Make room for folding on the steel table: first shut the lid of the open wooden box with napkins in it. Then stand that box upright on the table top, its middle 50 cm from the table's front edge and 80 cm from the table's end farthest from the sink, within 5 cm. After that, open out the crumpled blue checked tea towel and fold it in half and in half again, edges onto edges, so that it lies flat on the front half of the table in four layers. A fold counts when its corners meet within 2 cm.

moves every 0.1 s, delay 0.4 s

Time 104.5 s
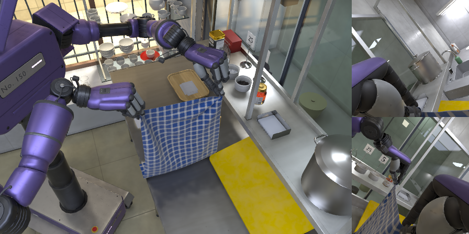C546 R465732476550586507586449509000t525561718i530583718m511579610r482575598l461574589e364716353 L555732510543583466434555551000t528435719i529412719m511421609r482425597l461427589e454732659

R507531472500504500500e479519486 L507531471499499498500
R508531472500504500500e480519488 L508531472
R508531473501503501500 L507531472
R508531472500503500500 L507530472499498499500
R507530472500504500500 L507530472
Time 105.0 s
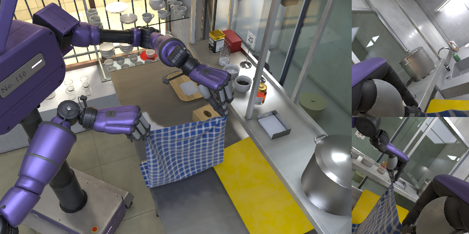C546 R470748462550587505586450504000t525561718i530583718m511579610r482575598l461574589e355725347 L560748495543584466433555550000t527435719i529412719m511421609r482425597l461427589e457740647

R507530472500504500500e484516494 L507531472
R508529473500503500500e485513494 L507530473499499498500
R507528475500503500500e487514496 L507527475
R505522480e490513498 L505522480499499498500
R503514486500502499500e495508500 L503515486
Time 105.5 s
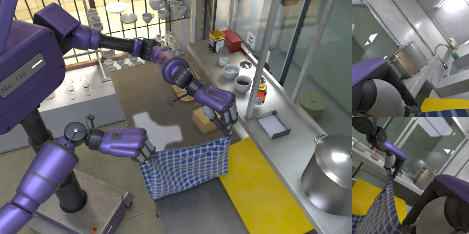C546 R475766446549587502587451499000t526561718i530583718m511579610r482575598l461574589e345735341 L565765480544584467432555549000t527435719i529412719m511421609r482425597l461427589e458751631

R500505494 L500506494499499498500
hold
R498498502
hold
hold
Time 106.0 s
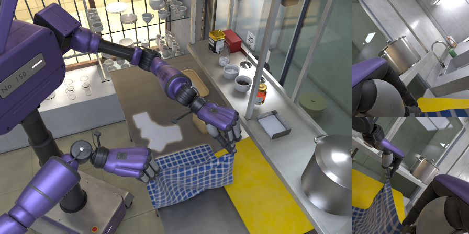C546 R479780433549587501587451494000t526561718i530583718m511579610r482575598l461574589e336740337 L569780466545583467432556548000t527435719i529412719m511421609r482425597l461427589e458759617

hold
R499499501 L498499500
L498499500
R500499501 L499500500
hold
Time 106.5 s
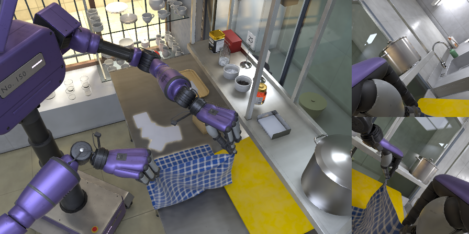C546 R479780433549587500587451494000t526561718i530583718m511579610r482575598l461574589e336741337 L569780467546582467433557548000t527435719i529412719m511421609r482425597l461427589e457759618

R499499501
hold
hold
hold
hold
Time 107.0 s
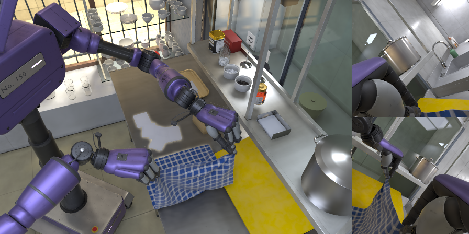C546 R480780433549587500587451494000t526561718i530583718m511579610r482575598l461574589e337741338 L569780466546582467433557548000t527435719i529412719m511421609r482425597l461427589e457759617

hold
hold
hold
hold
hold
hold
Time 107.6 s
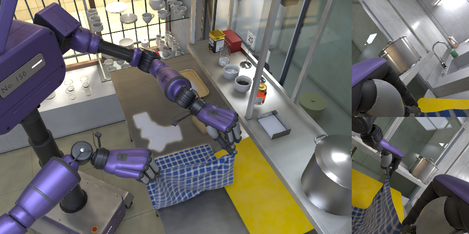C546 R480780433549587500587451494000t526561718i530583718m511579610r482575598l461574589e337741338 L569780466546582467433557548000t527435719i529412719m511421609r482425597l461427589e457759617

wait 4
R493496507500501500500 L498498505501501501500
R488495514501503501500 L498499511502502501500
R486505523500505502500 L496508520503503502500e505487508
R488520529499506503500 L492520526505505503500
R490529532499507503500e526523528 L492527529506506503500
R490531531500507503500e525524531 L491530529506506504500
R489530531499507503500e524524532 L490529529506506504500
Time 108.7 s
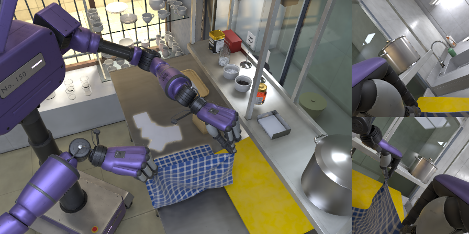C546 R477779436549587500587451491000t526561718i530583718m511579610r482575598l461574589e338742339 L569780469544584468433555550000t528435719i529412719m511421609r482425597l461427589e458758619

R488530531499507503500e522524533 L489528529506506504500
R489530531499507503500e520524534 L490528529506505505500
R490531531500506503500e518523534 L491530529506505505500
R490530530500505503500e515521532 L490530527506505504500
R489530528499504502500e511520529 L490529527505504503500
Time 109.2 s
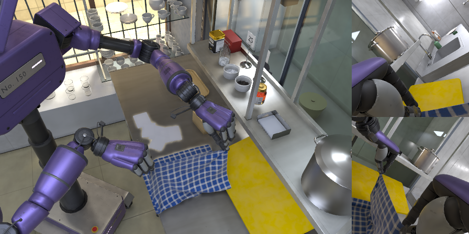C546 R471794451545589495587455480000t526561718i530583718m511579610r482575598l461574589e349754353 L564796484538589473436546562000t528435719i529412719m511421609r482425597l461427589e457753634

R490528527499502501500e507518526 L490528526503503503500
R490529526500502501500e504517523 L490528525502502502500
R491529525e502516520 L491529523
R491529523e500516518 L490529522
R490529524e499516517 L490529522
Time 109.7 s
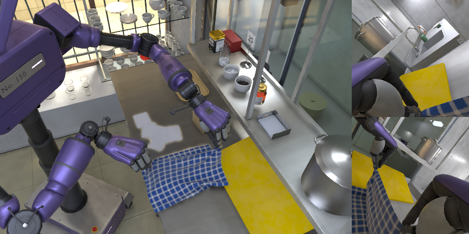C546 R465811467541591491586459471000t526561718i530583718m511579610r482575598l461574589e357766370 L559812499531593479440536571000t528435719i529412719m511421609r482425597l461427589e454749646

R490528524e498515516 L491528523
R490529524e498515517 L490529522
R490529523e498514517 L491529523
R490529523e497514517 L490529522
R490528524e497514518 L490528522
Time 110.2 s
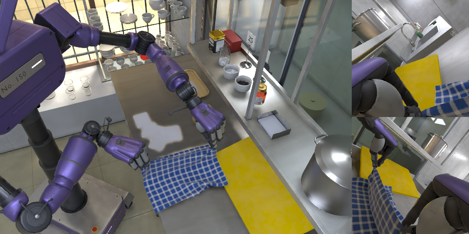C546 R461827480540591490586459469000t526561718i530583718m511579610r482575598l461574589e358776383 L554827512530593479440535572000t528435719i529412719m511421609r482425597l461427589e448752655

R490529523e497513518 L490528522
R491527522e497512517 L491528522
R492523519 L492524518
R493518516 L493518515
R494514513 L493514512
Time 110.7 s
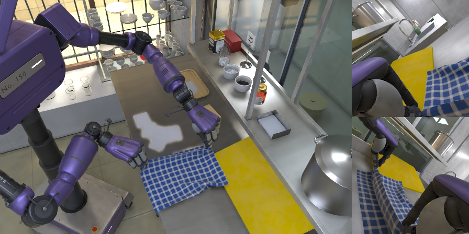C546 R456845493540591490586459469000t526561718i530583718m511579610r482575598l461574589e357787397 L550845525530593479440535572000t528435719i529412719m511421609r482425597l461427589e440758664

R494513512 L493514512501500501500
R494512512e500502507 L494513512
R495511510 L494511511
R497506506 L495507506
hold
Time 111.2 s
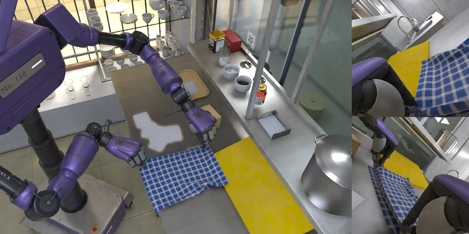C546 R453856502540591490586459469000t526561718i530583718m511579610r482575598l461574589e355793405 L547855533530593479440535572000t528435719i529412719m511421609r482425597l461427589e435760668

hold
hold
hold
hold
L497499500
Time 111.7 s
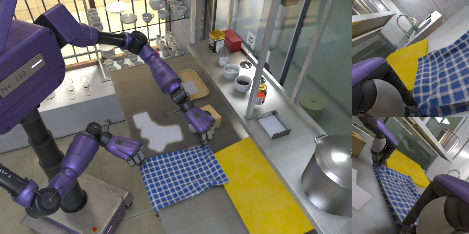C546 R452859505540591490586459469000t526562718i530583718m511579610r482575598l461574589e355793408 L546858536529593480440535572000t528435719i529412719m511421609r482425597l461427589e434761669

hold
L497500500
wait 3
R501500501 L499499501
R502499501t502514496i501493498 L501499501i502510497
R502498501t501508497i499503501m500498505r500499503l501499502 L501498501t499490497i500501500m500501505r500501503l501501503
R501497501t501496499i497519503m500497513r500496511l502497508 L499498500t499505498i498484502m500503512r500503510l502503508
R499496501t501488499i497525501m500499512r500497509l502494511 L497497500t499516499i497474502m499501512r500502511l502506511
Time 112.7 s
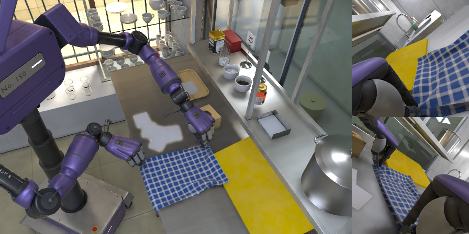C546 R452859505540591490586459470000t526562718i530583718m511579610r482575598l461574589e355793408 L546858536529594480440534572000t528435719i529412719m511421609r482425597l461427589e434761669

R498496501t501486500i497528500m500498511r500497513l501497511 L496497500t499519499i497476499m500501509r500503513l501503511
R499496500i498518500m500500504r500498509 L497497500t499513500i498484499m500500504l501501507
R500497500t500497500i499509500m500500504r500498505l501500503 L498497500i499495499m500500504r500502506l501500503
R499497501m500500504r500500502l501500502 L498497500m499500504l501500502
R498496501m500500504 L497497501m499500504
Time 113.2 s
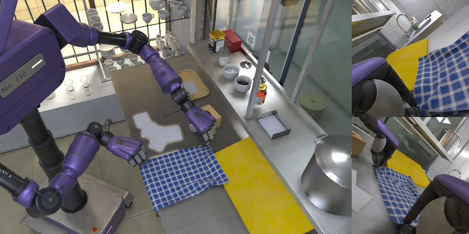C546 R453858505540591490586459470008t526555717i528602719m511577622r482572608l463569598e355793408 L546857536529594480440534572009t527443718i527394721m511423621r482427608l462431598e435760669

R495494502 L495495503m500500504
R493492503 L493492505m500500503
R491487503e504495497 L492486506
R491480502t500495500i499504500e506493496 L491480506t500504500i500497499
R494475499499499500500e507491492 L488475503499499500500t500505500i500496499
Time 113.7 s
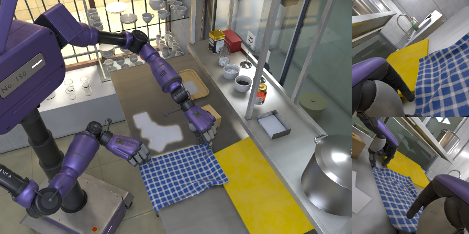C546 R453856505540591490586459470020t526549717i527615719m511576629r483570615l463568603e355793408 L546856536529594480440534572022t526452717i526384720m511424627r482430615l463432604e435759670

R497475494499498500500e506489486 L483475500i500496500
R501483486499496499500i500502500e502488476 L474485495498498500500e498504500
R504493478499495498500e498488468 L467494490496497500500
R505500474499495498500e494488463 L462502488495496500500
R505499473499494497500e492486462 L462501488495496499500
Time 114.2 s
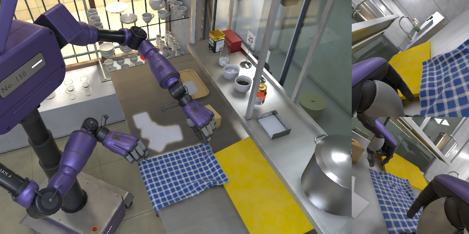C546 R449847505541591491586459471027t526545717i526619719m511577630r483570616l463569604e357790405 L542846539530593479439536571027t526455717i527382719m511424630r482430616l463432604e431755677

R505499474499494497500e491485462 L461502488495497499500
R505500472499494497500e491485462 L459502487495497499500m499500500
R505500470499494497500e489484462 L457503487495496499500
R505500469499493497500e487482461 L455503486495495499500
R506499468499493496500e486479460 L453502485495495499500
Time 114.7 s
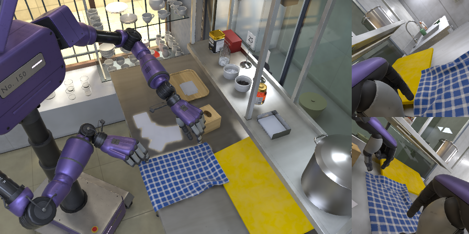C546 R452843494545589493587455480028t526544717i527620719m511577630r483570616l463569604e354784387 L525843534533591474435542564029t526457717i527380720m511424630r482430616l463432604e418767681

R506500466499493497500e485479461 L450503483495495499500i501500500
R507500464499492496500e483478461 L449503483494495499500
R507500463499492496500e481477462 L448503483494495499500m499500500
R507500463499492496500e480478465 L448503483494495499500
R507500463500492497500e480479469 L447502483494494499500
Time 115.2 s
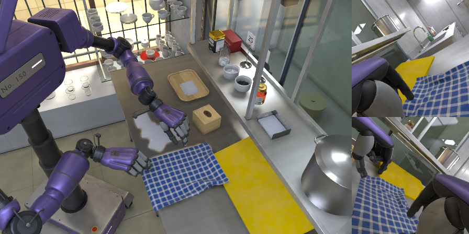C546 R456843479550586496586450492028t526544717i527620719m511577630r483570616l463569604e349777371 L505843527537587468431549554029t526457717i527380720m510423630r482430616l463432604e402781681

R507500463499492497500e480480471 L448503483494494499500
R507500463499493496500e481481475 L448502482494494499500
R507500463499493496500e481484478 L447503483494494499500m499500500e441527467
R508501463499492496500e481488481 L447503483493495499500
R507507464499493496500e481494486 L449509483494495499500
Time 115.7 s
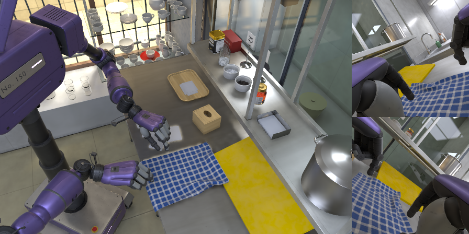C546 R461843458557582502582443508028t526544717i527620719m511577630r483570616l463569604e336763349 L475843517543581460427557539029t526457717i528380720m510423630r482430616l463432604e364805672

R505514468500494497500e483502492 L455516484494495499500i500500499m499500500
R502524477500496498500e488512501 L466526488496497500500m498500500
R499531486500498498500e493520508 L478534493497498500500i501499500
R498528495e498522512 L489530497
R497521499e502517511 L494522499i501499500
